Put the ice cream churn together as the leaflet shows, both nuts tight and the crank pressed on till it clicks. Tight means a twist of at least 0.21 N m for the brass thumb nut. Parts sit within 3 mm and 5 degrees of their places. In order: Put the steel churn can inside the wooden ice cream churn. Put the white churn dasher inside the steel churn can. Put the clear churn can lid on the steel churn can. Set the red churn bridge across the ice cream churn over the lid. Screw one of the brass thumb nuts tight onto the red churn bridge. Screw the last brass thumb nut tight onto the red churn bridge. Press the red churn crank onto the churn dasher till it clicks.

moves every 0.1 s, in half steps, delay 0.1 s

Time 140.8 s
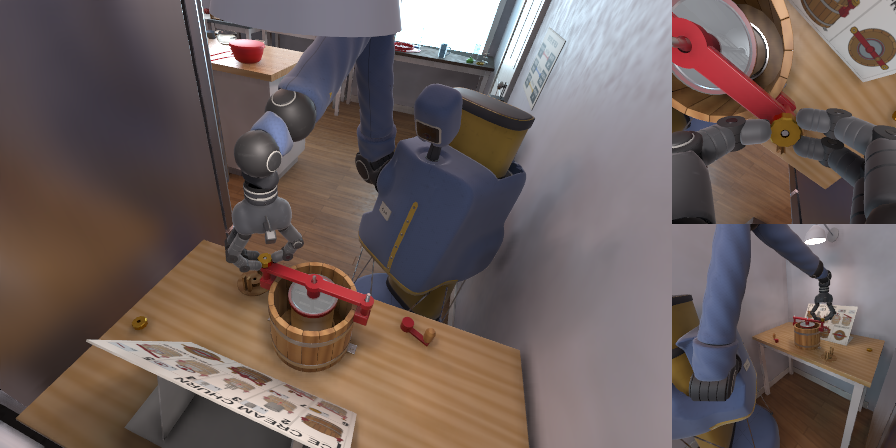C541 R473629366499600500401499489021t500477658i515521659m485521659e522516477

R500498500499608499500i500487494
R500498500500610497500
R500498500500608497500
R500500500500608500500
R501500501500610500500
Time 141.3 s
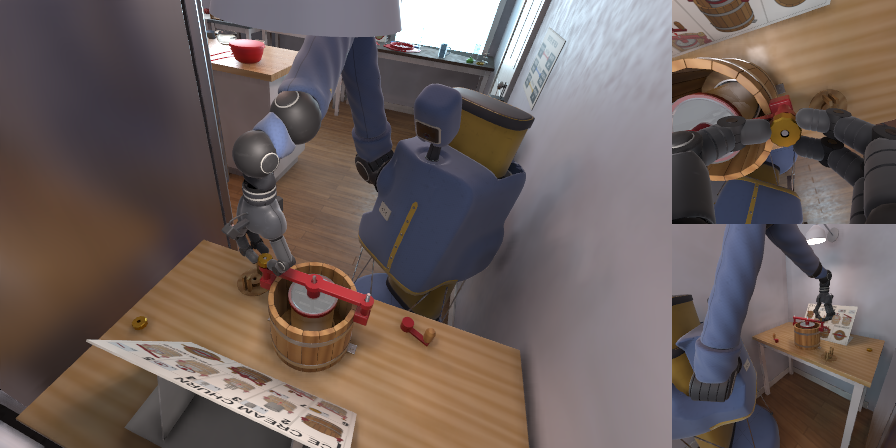C541 R472629366499600500438499579021t500477658i515520659m485521659e508519479

R501500501499610499500
R501500501497608500500
R501500501499608501500
R501500501499610501500
R503500500497610500500
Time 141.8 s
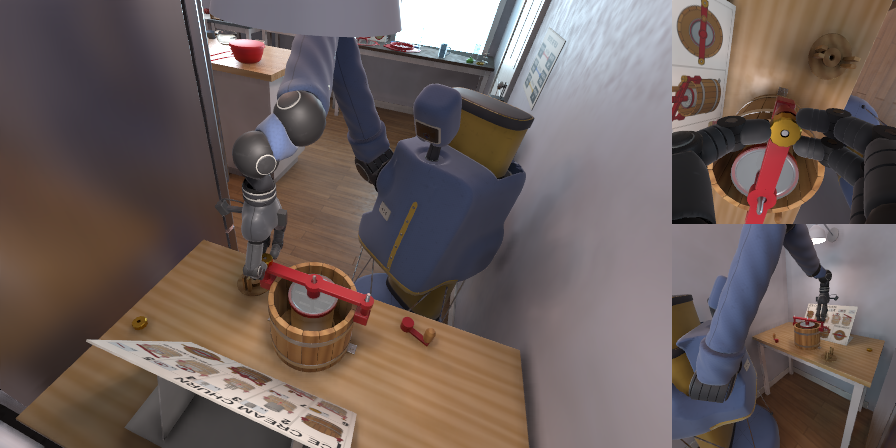C541 R472629366499600501536500593021t500477658i515520659m485521659e494525480

R503500500497608500500e446528500
R503500500499606501500
R503500500499604501500
R503500500499602501500
R503500500500602503500e464526492
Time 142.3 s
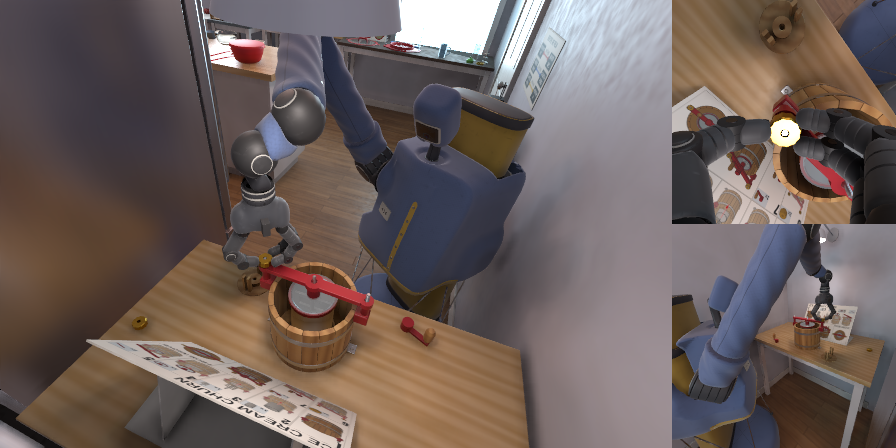C541 R472629366501600500598499521021t500477658i515520659m485521659e480532480

R504500499500592503500
R504500499500578503500e492508497
R504500499500570503500e503498497
R503500497500568503500e502500496
R503500497500554503500e504498496
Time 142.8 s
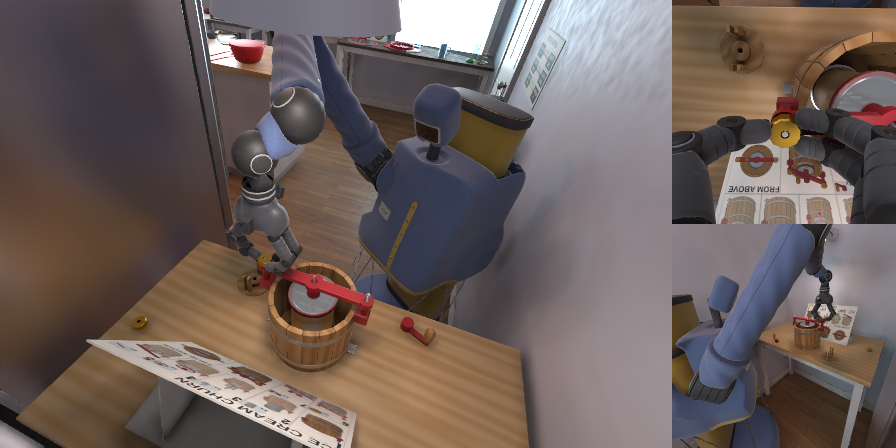C541 R472629366501600500586500449020t500477658i515520659m485521659e477534479

R501498499500474500500e497502497
hold
hold
hold
hold
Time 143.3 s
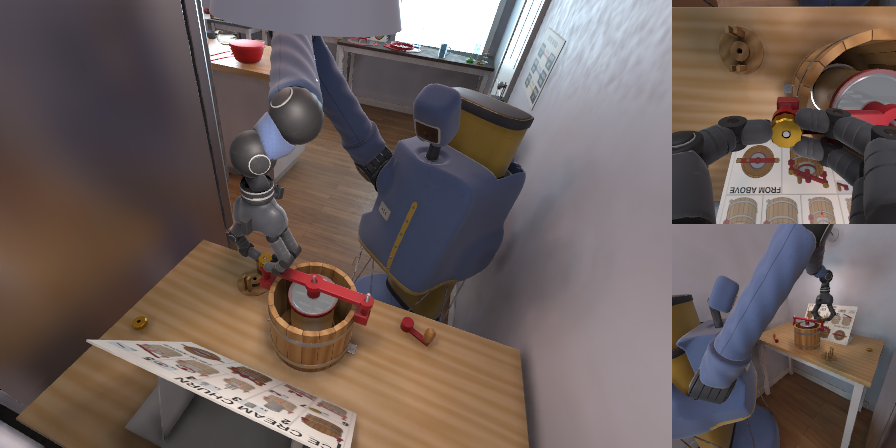C541 R472630366501600500591499459019t500478658i515520659m485520659e477534479

R504496499501510501500
R504496499501518501500
R504498499500514500500
hold
hold
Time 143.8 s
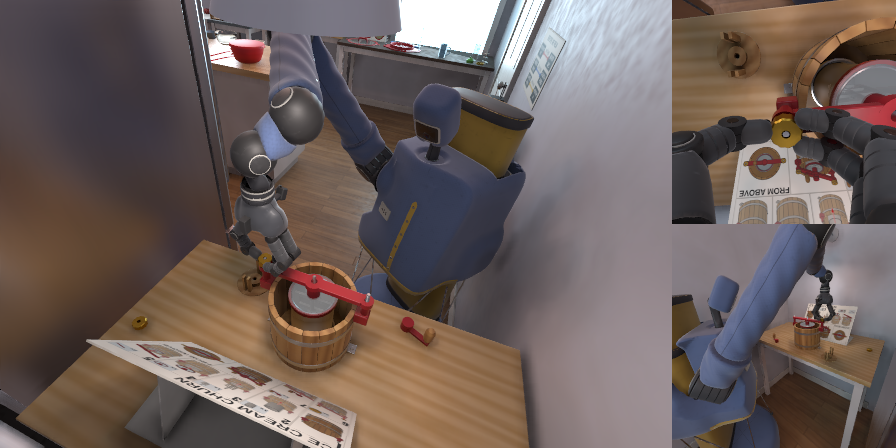C541 R472630366501600500587499450019t500478658i515519659m485520659e476535479

R504496499501504501500e506498498
R504496499501508501500e511494498
Re507496499
hold
R504498499500502500500
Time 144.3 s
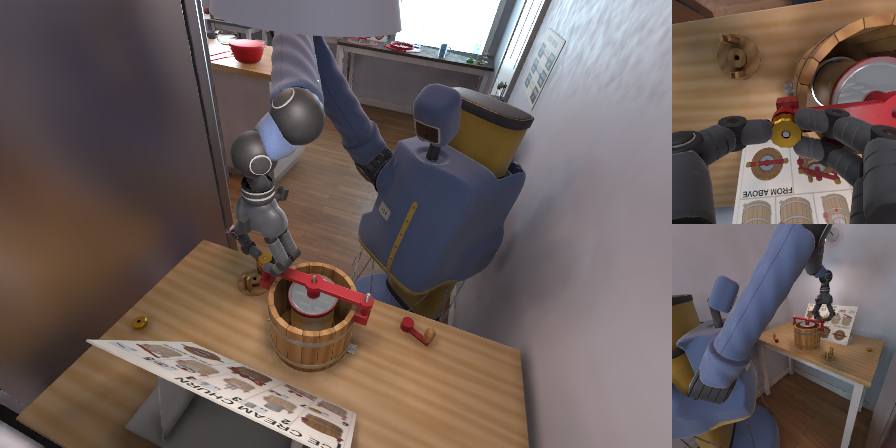C541 R472629366500600501585500448019t500478658i515519659m485520659e478534479

hold
Rt500513493i500491495m500490495
Rt500504498i500497499m500496499
Rt500499500i500501500m500501500
Rt500498500i500502500m500502500
Rt500498500i500503500m500503500
Rt500497500i500504500m500504500
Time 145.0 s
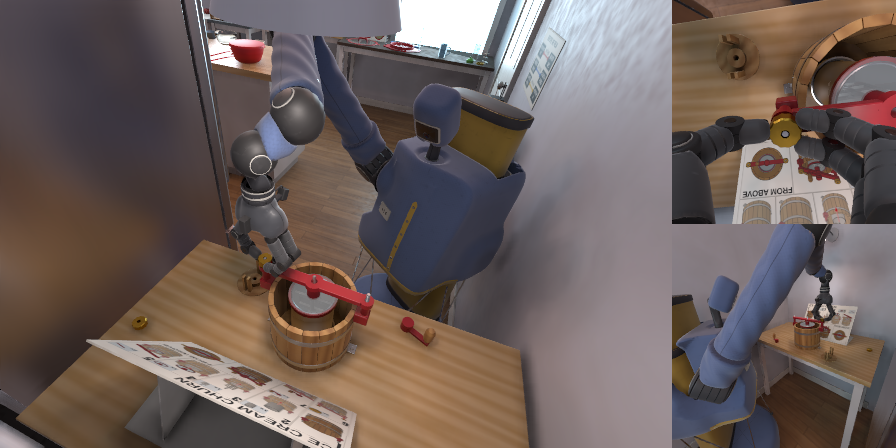C541 R472629366501600501585500448024t500475658i515521659m485522659e477534479

Rt500492500i500509500m500508500
Ri500508501m500506501
Rt500496500m500504501
hold
hold
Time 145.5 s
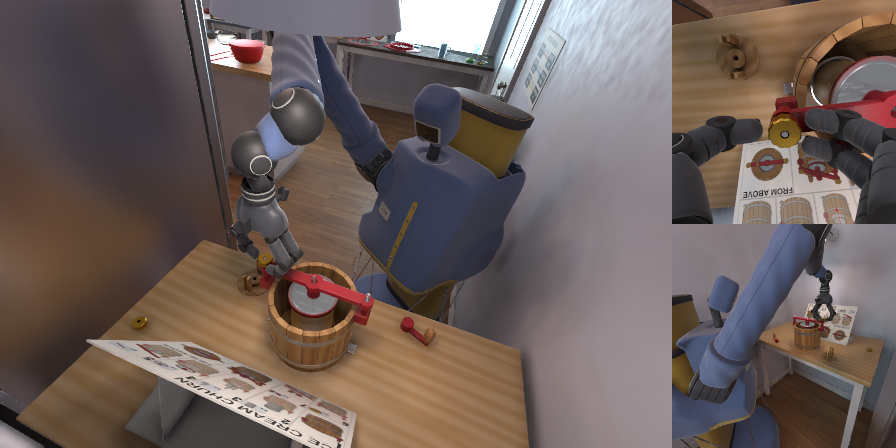C541 R472630366501600501585500447040t500468658i515530660m485530660e477534479

Rm500501500
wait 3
R503470500497498503500
R503444500494494505500t500498500i500502500m500502500e527478519
R501430501488488511500e528472534
R494436500484480515500i500502500e516476548
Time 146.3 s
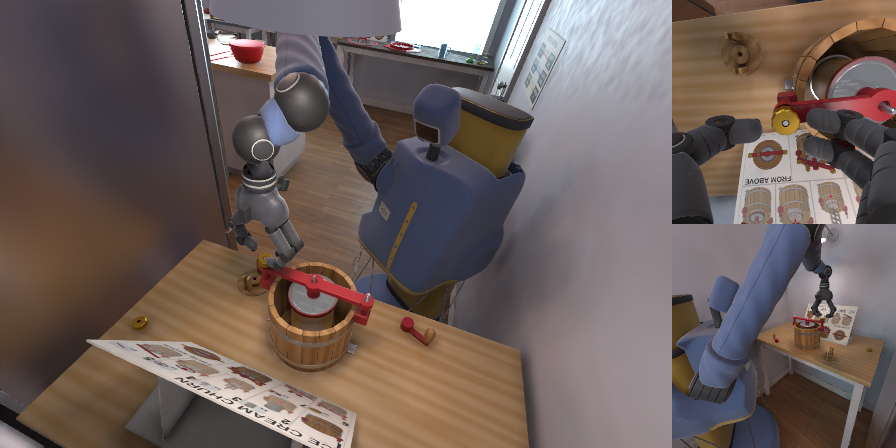C541 R472620366496600496588501452042t500466658i515531660m485532660e482530484

R472450498482478516500e501486550
R453470496482478516500e490496546
R438492494485476516500
R430506493485474519500
R427516493486474520500
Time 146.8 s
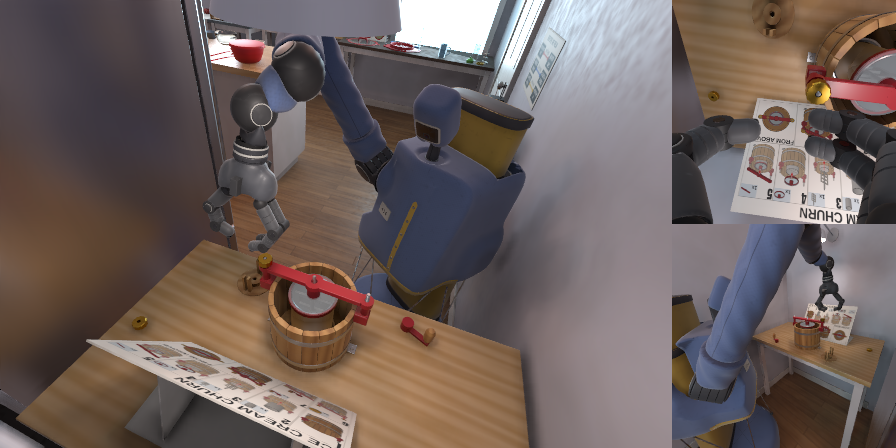C541 R457614365484596478596510472044t500466658i515532660m485532660e479529496

R425524494489474521500
R423530491492472521500e466518522
R420534491493472519500e466518519
R417536491496470520500e465522512
R414540491499470520500e463526504
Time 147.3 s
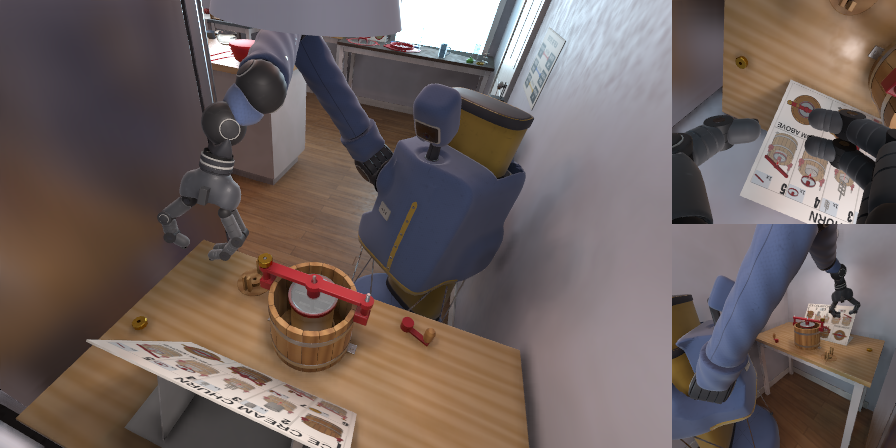C541 R434622362475591466597526498044t500466658i515532660m485532660e471533502

R414544491503470519500e465528494
R413548489505470517500
R416552489508470515500e446548481
R418554490512470513500e446550473
R423562491515470511500e448554463
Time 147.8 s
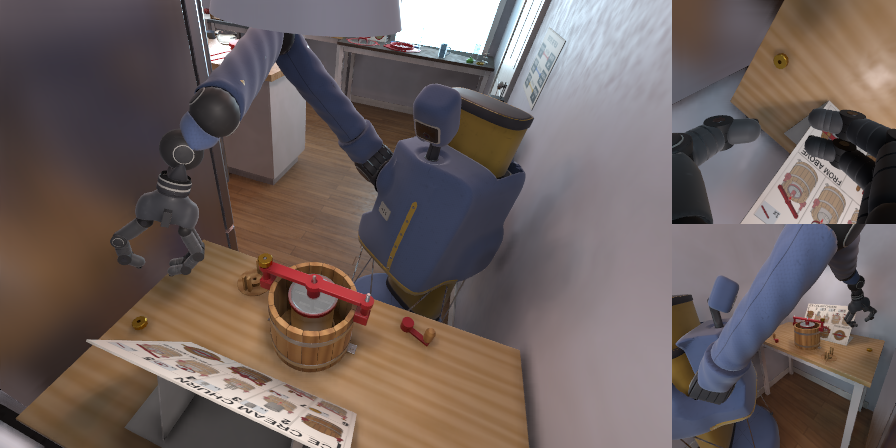C541 R410636360472589465588538527044t500466658i515532660m485532660e459543497

R435566491517470507500e453556456
R449574491520472504500e453560453
R465576494521472503500e459558448
R480576496520474501500e469552447
R492570497518478500500e472552450
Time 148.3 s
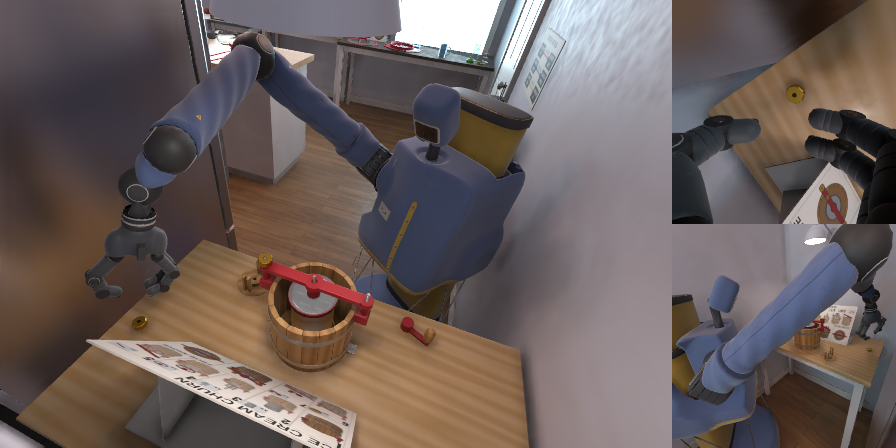C541 R397657358479594475576532557044t500466658i515532660m485532660e449557485

R500556497517482498500e480544454
R501540499513486496500
R503518500507494499500
R503504500
hold
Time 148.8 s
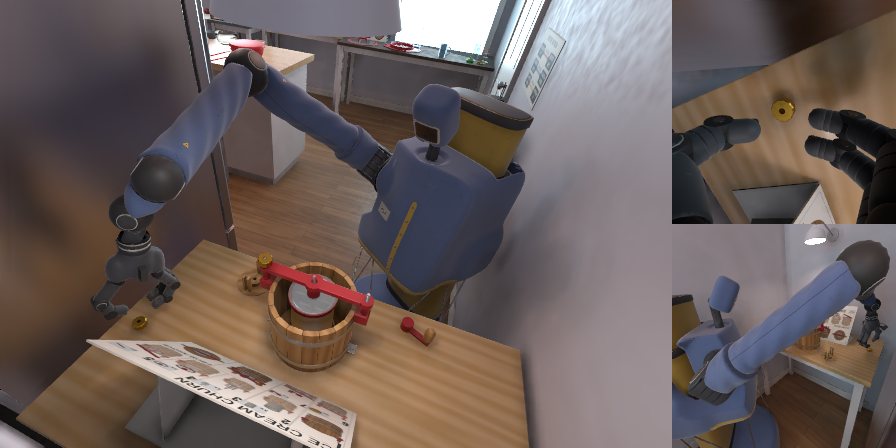C541 R396667358483597482570525567044t500466658i515532660m485532660e446563478

hold
R496510493507500493500
R489524488516500485500e501540426
R487534482521500481500e501558402
R487538485521500481500e512560393
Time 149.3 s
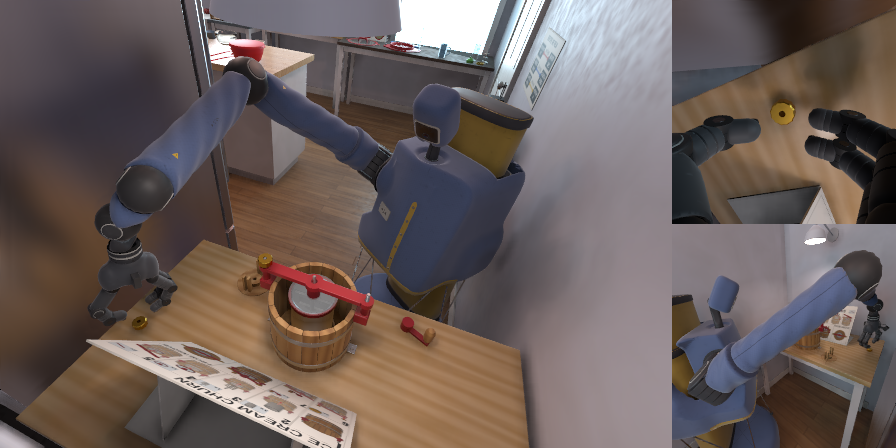C541 R394672356492599491571511569044t500466658i515532660m485532660e447570465

R495532491515500487500
R502526496509500492500
R503524500
R501526499
R500516500501500501500
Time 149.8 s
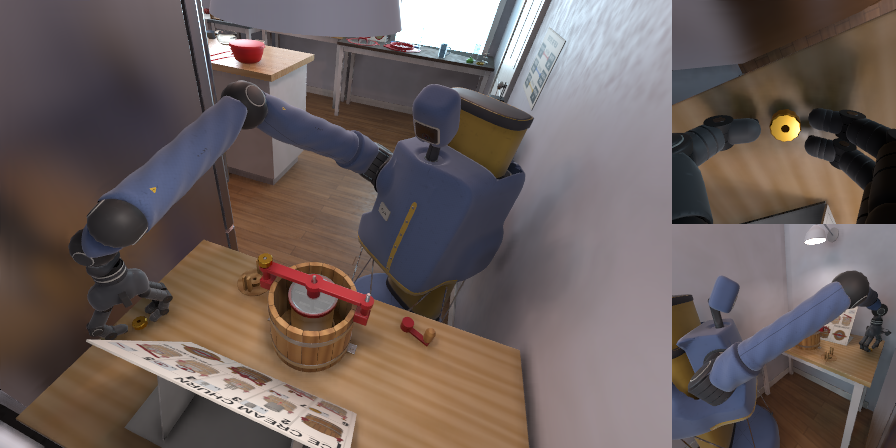C541 R394681355500600499572500570044t500466658i515532660m485532660e448577454

hold
R504496499
hold
hold
hold
R501496501
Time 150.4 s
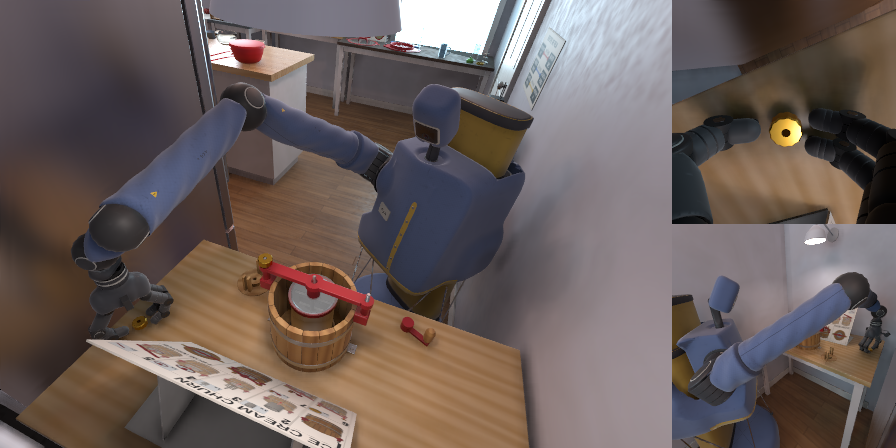C541 R394682355500600500572500570044t500466658i515532660m485532660e448578454

hold
hold
R501498499
hold
hold
R503496503t500503500i500499500m500499500
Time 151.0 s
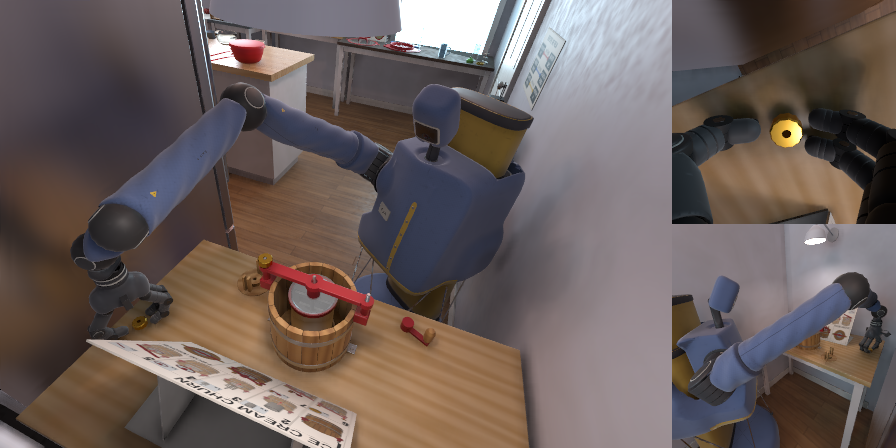C541 R393682355500600500572500570044t500466658i515532660m485532660e448578454

Rt500507499i500496499m500496499
Rt500506500i500495500m500495500
Ri500495500m500495500
Rt500502501i500496501m500496501
Ri500495500m500495500
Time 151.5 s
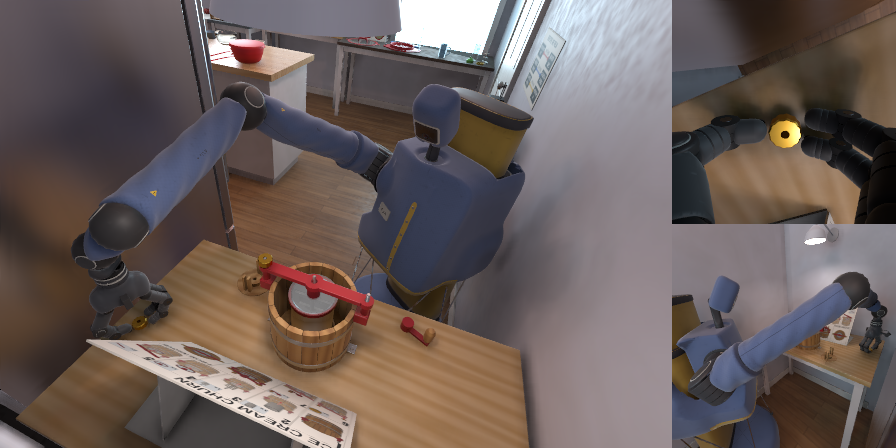C541 R393682356500600500572500570032t500472658i515527660m485527660e448577454

R503498500t500502500i500495500m500495500
Rt500503500i500495500m500495500
Rt500503500i500495500m500495500
Rt500499500i500495500m500501500
Ri500495500m500501500
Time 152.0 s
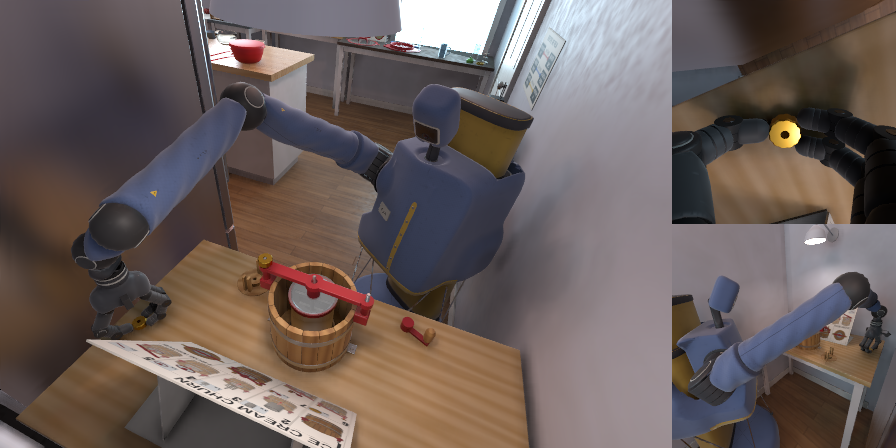C541 R393682356500600500572500570024t500475659i515521660m485522660e448577454

Rt500502499i500499499m500497499
Rt500508496i500496497m500493497
Rt500509496m500493497
Rt500507497m500495498
Rt500507497i500495498m500494497
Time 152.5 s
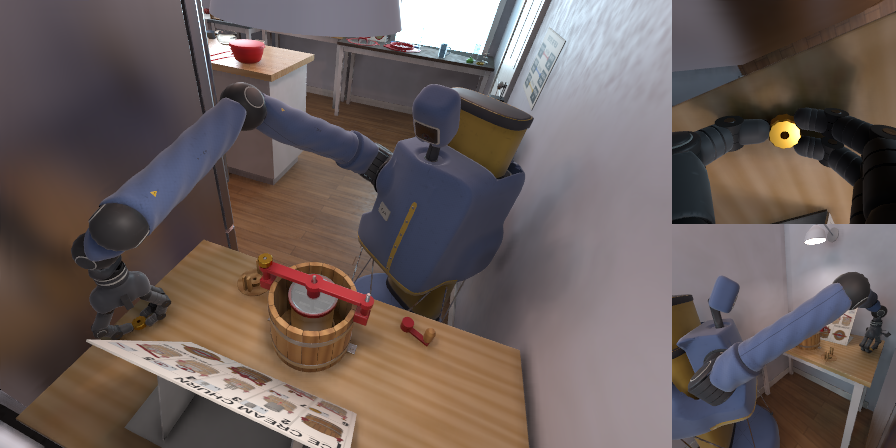C541 R393682356500600500572500570021t500476658i515519659m485521660e448577454

Rt500508497i500494498m500492497
hold
R503494500t500509497i500493498m500491497
R503482500i500493497
R503466500499498501500
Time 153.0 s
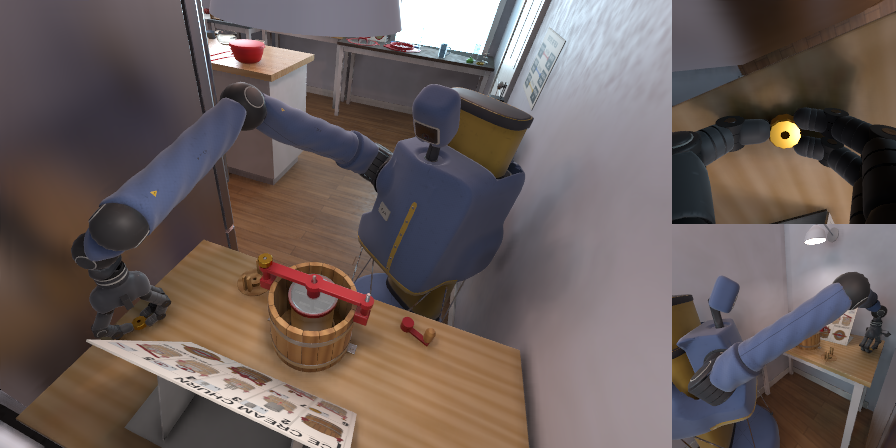C541 R393681356500600500572500570021t500476658i515518660m485521660e448577454

R503444500491484505500
R504424502485470510500t500510496m500491496
R512404505481458514500t500511495i500492496m500490495
R523394501479452519500t500512494i500490495m500489494
R540396499480450520500m500488494
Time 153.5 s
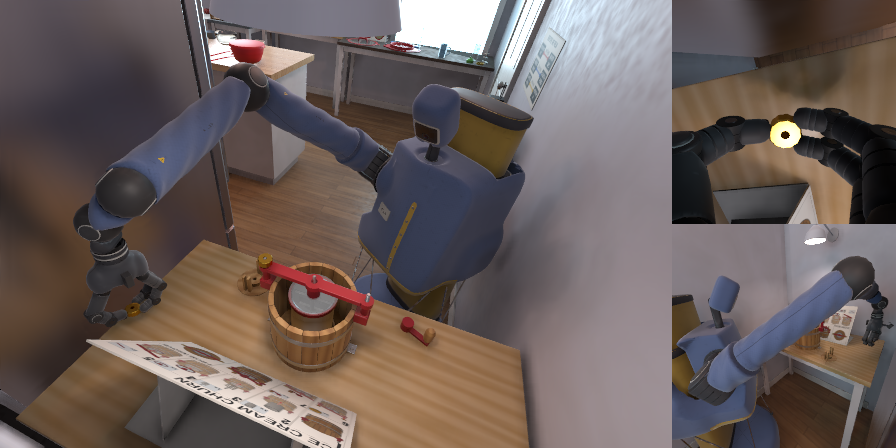C541 R395662356492599487551515585020t500476658i515518660m485521660e450562472

R557406498485450522500t500512494
R572420497487452522500e526442568
R587430495492452521500
R597440494495452521500
R599450494497452521500
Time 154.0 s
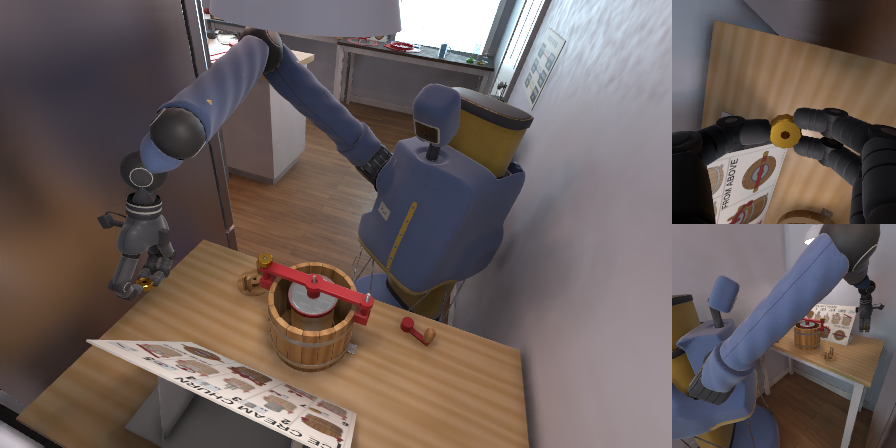C541 R413639354482593469502532595020t500476658i515518660m485520660e459546490

R602456495500454521500
R604458493502454520500
R605462492505454520500e549460513
R605466492507454520500e555458505
R607466491509454519500e554462497
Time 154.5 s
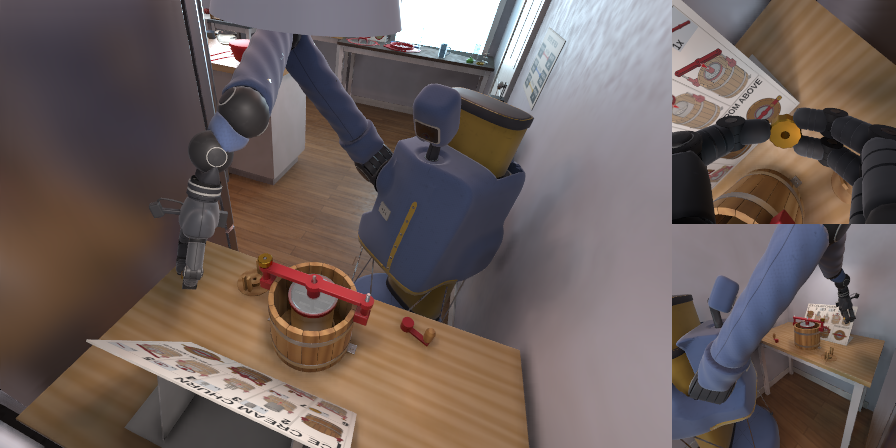C541 R441628353478590462455525585020t500476658i515518660m485520660e473533496

R608468492513454518500e557464492
R608470492515454516500e560466486
R605470492516454515500e562468482
R604470490518454511500e564470478
R608472489519454510500e547482472
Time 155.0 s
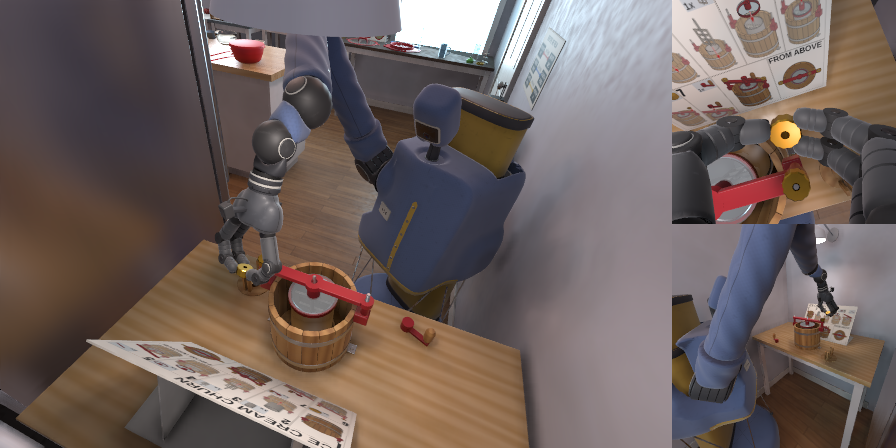C541 R470620350480591464419505559020t500476658i515518660m485520660e491523492

R608474489521454508500e534492467
R608476489522452507500e549488462
R608476489524452506500e566484457
R608476489527452503500e574484453
R610480488527450497500e575488449
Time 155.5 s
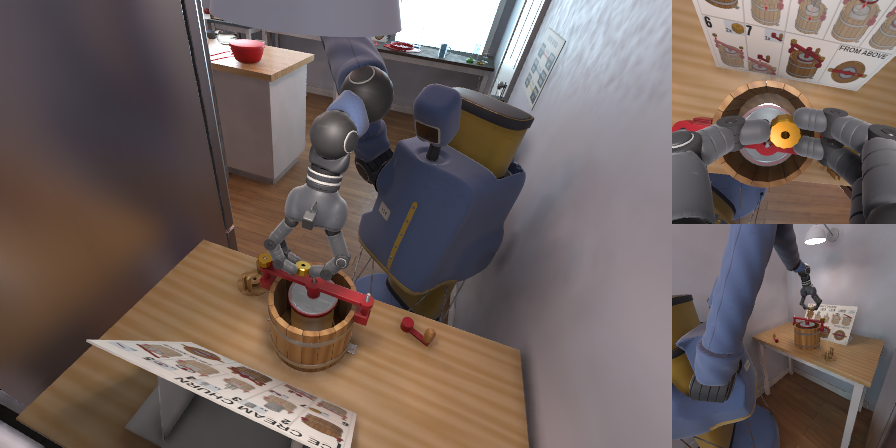C541 R500614348486596476402490516020t500476658i515518660m485520660e508518482

R607484488527452494500e571494447
R595492490526456493500
R584502489523460493500
R554518492519468491500
R526528496513478491500
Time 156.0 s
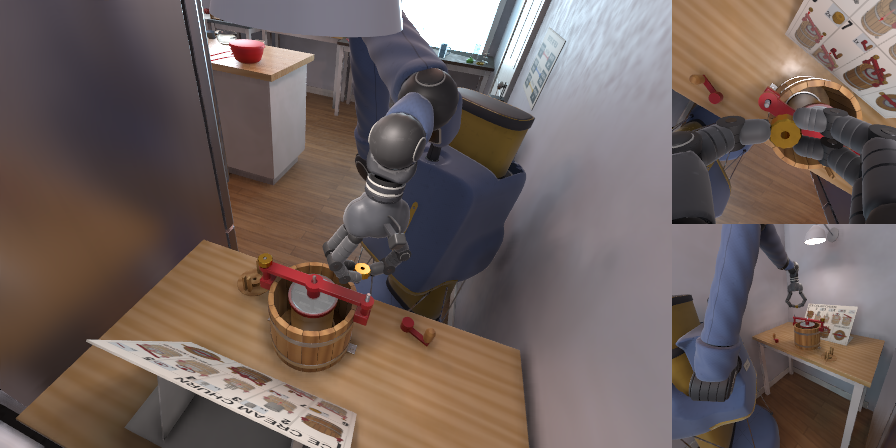C541 R526613345497600495404495472020t500476658i515518660m485520660e524518469

R510520499507490493500
R504504502503498497500
hold
Rt500509496i500493497m500491496
R500500500
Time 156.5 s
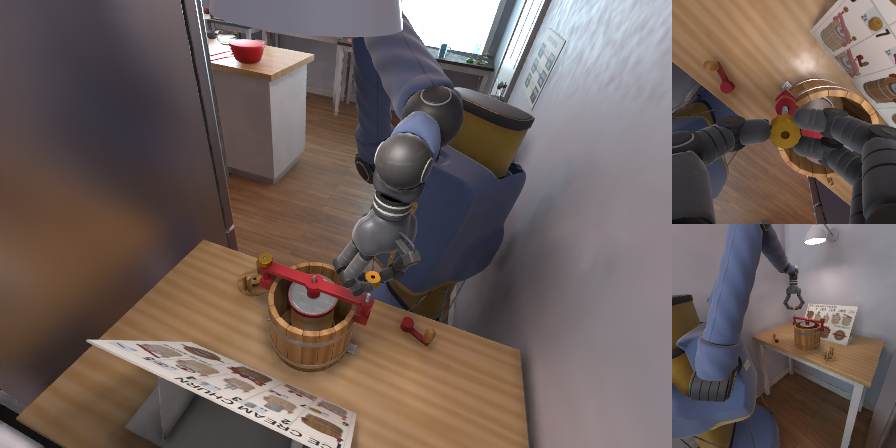C541 R528616345500600500406500465020t500476658i515518660m485520660e524519466

R501504499499500499500t500508496
R503506497497500497500
R501506499
R501508501
R504508502
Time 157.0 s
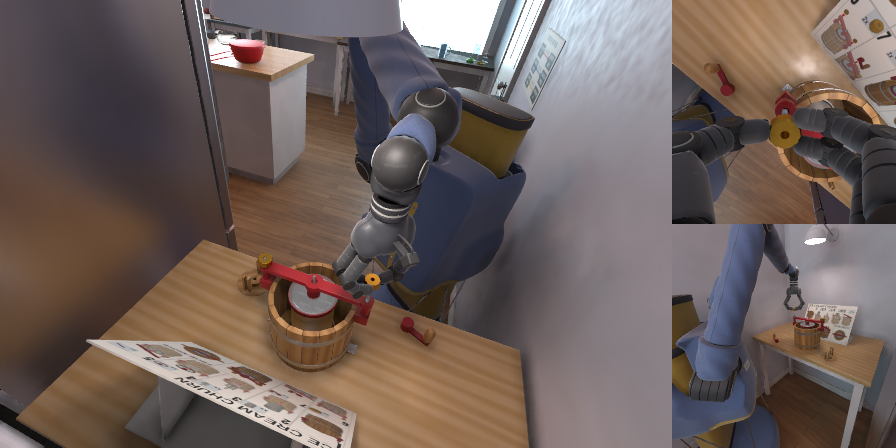C541 R528618345502600499406501465020t500476658i515518660m485520660e521520466

R503508500
R501508499
R500508500
R501508501
R503508500
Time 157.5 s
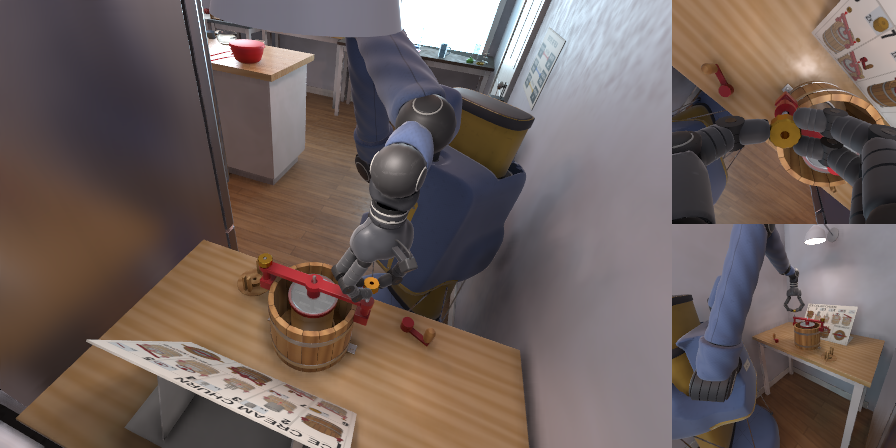C541 R528621345502600499406501465020t500476658i515518660m485520660e519520466

R503508500
R503508500
R501508501
R501508501
R503508500
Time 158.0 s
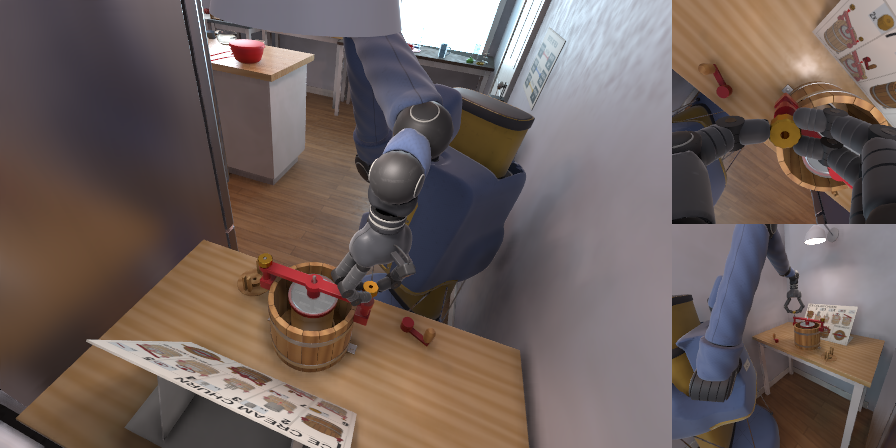C541 R528624345502600499406501465020t500476658i515518660m485520660e518521465

R503508500
R503508500
R501508501
R501510501
R503508500
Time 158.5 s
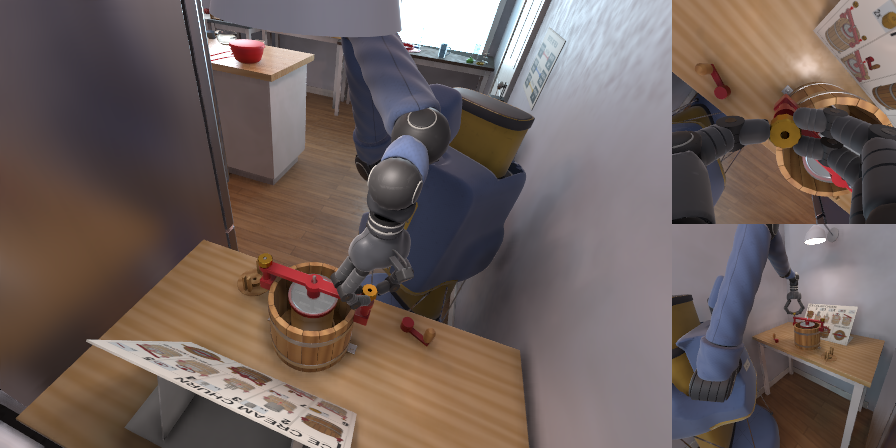C541 R528627345502600499406501465020t500476658i515518660m485520660e517522464

R503508500
R503508500
hold
Rt500510496m500490496
Rt500511495i500492496
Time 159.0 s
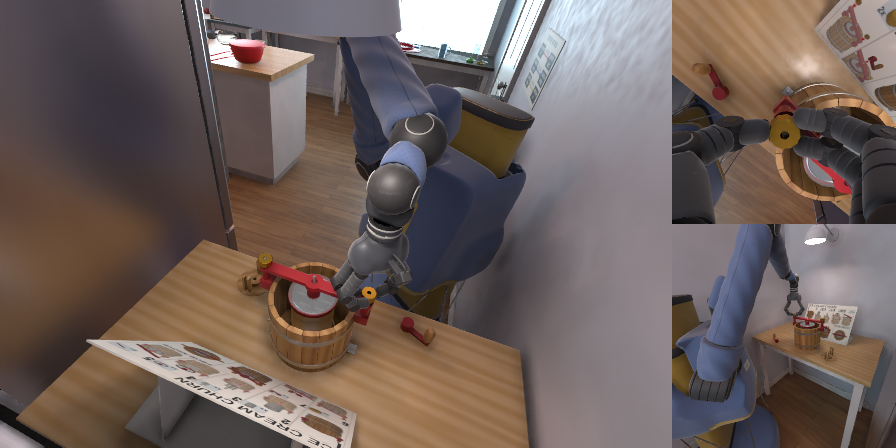C541 R528628345502600499406501465020t500476659i515518659m485520660e516522464

Rt500513495i500491496m500488495
R503498500
hold
hold
hold
R503498500
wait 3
R503498500500506500500
R503500500501544499500t500511495i500492496m500489495
R501502499501582499500t500508496i500494497m500491496
R501502499501600499500t500509496i500493497
R503502500501604499500t500511495i500492496m500490495
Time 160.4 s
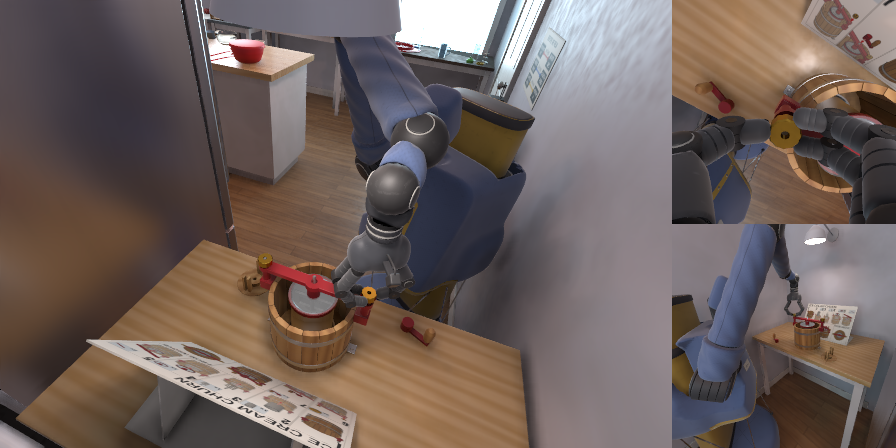C541 R528628345503600499400503506020t500476658i515518659m485520660e509525462

R503502500503604500500t500512494i500491496m500489495
R504502502503604500500m500488495
R506502500501604501500
R504502502500604500500
R506502500501602499500
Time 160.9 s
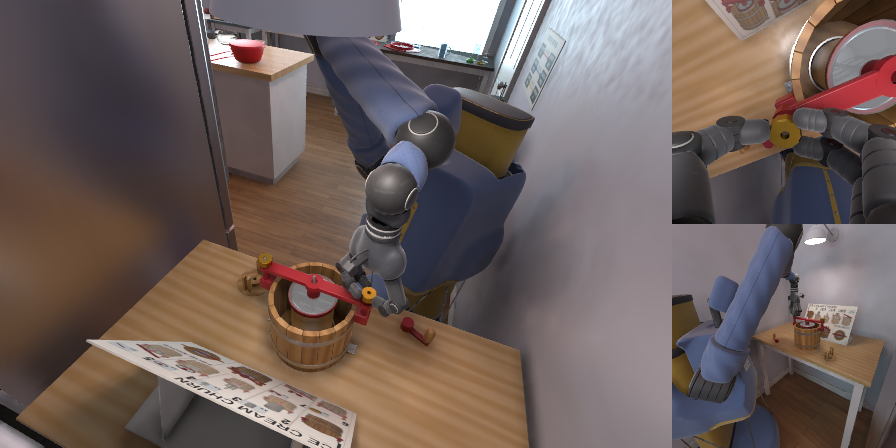C541 R528629345502600498451503587020t500476658i515518659m485520659e496533457

R506502500501602499500
R507502502503602500500
R508502500503600500500e479526476
R507502499503598500500
R507502499501598501500
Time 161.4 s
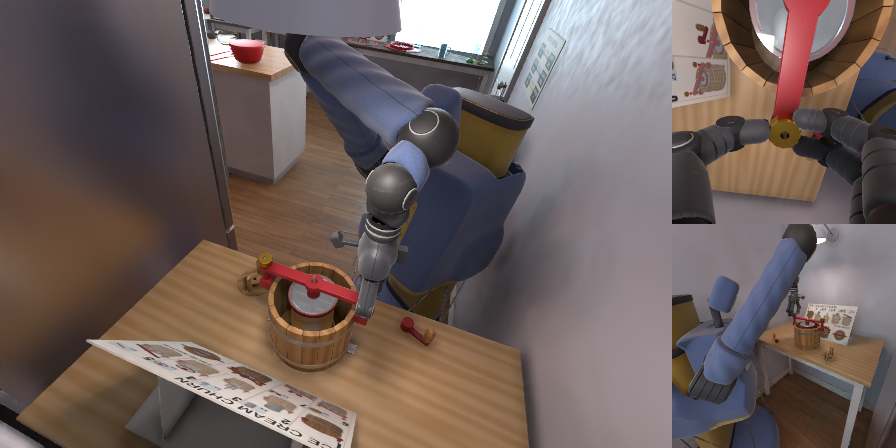C541 R527628345502600498544501590020t500476658i515517659m485519659e488540452

R507502499500594500500
R507502499501590499500e486522481
R507502499503586500500e507500493
R509502498503584500500e510498494
R507502496500584500500e506500495
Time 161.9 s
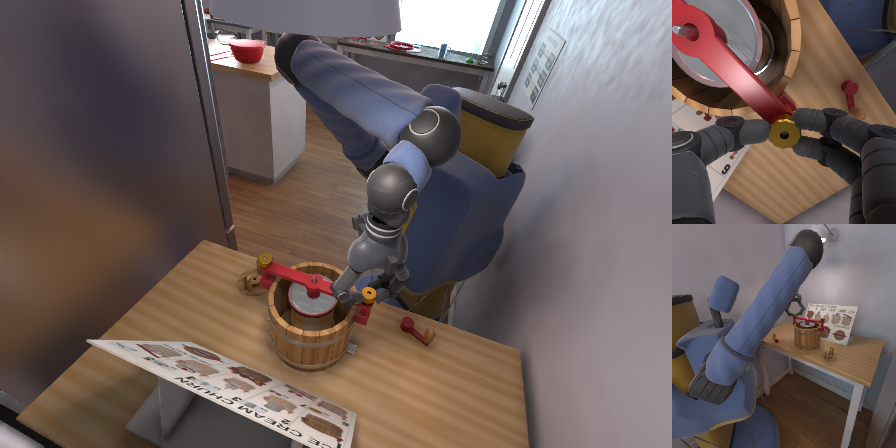C541 R527629345501600498597500524020t500476658i515517659m485519659e486543449

R506502498500582500500e507496499
R506502498501582499500
R504502496501582499500e500504492
R504502496501582499500e509496498
R506502498501582501500
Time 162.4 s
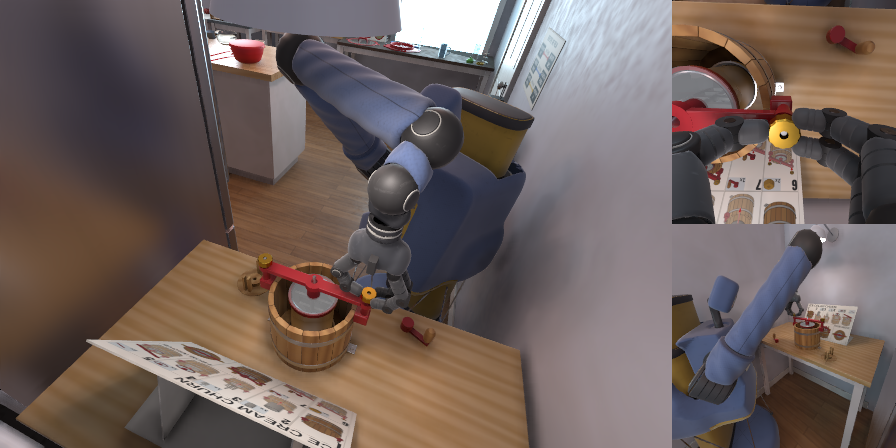C541 R528629345501600499586499448020t500475658i515517659m485519659e487543449

R504502496501582499500e502504493
R504502496501584499500e504498499
R506502498500584500500e498504494
R503502497500582500500e501500499
R503502497501582499500e499504496
